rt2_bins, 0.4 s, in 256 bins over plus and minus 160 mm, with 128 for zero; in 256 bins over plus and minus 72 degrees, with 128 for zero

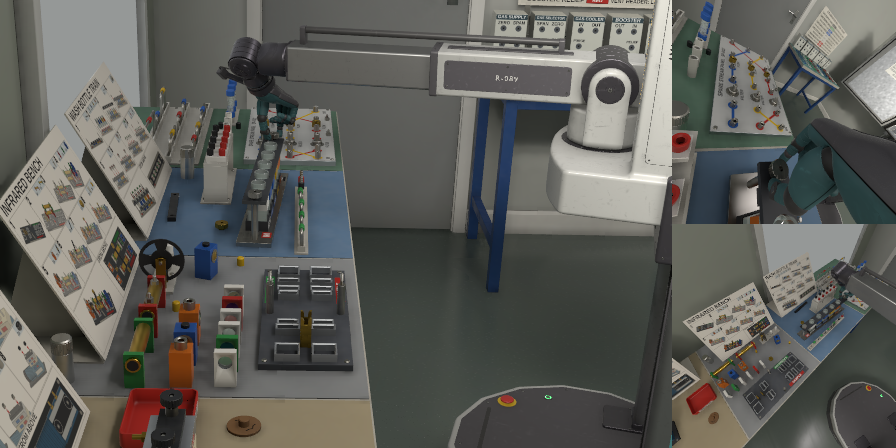R 786 -77 115, 0 1 -100, -40 -92 -1, 7, tips 16 28 121, 16 68 123, 7 33 78, -8 30 71, -17 30 61. Base. Camera 61 2127 849, 23 -90 -38, -96 -26 3

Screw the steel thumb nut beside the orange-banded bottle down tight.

0 128 128 128 128 127 217 255 127 133 127 128 125 127 128 129 129 128 128 128 127 129 131 128 128 128
